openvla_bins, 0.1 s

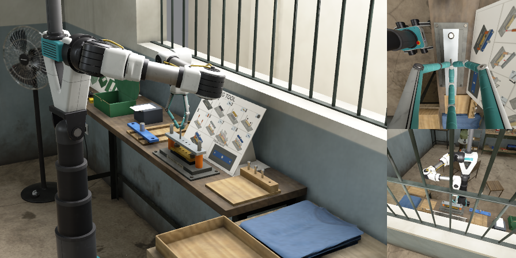R -54 -12 2278, -1 94 33, 100 0 2, 8, tips 0 -10 199, 9 5 199, -10 6 199. Base. Camera 916, 1 -94 -34

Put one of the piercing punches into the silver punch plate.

128 129 129 127 128 127 0 128 128 128 128 128 128 128 128 128 128 128 128
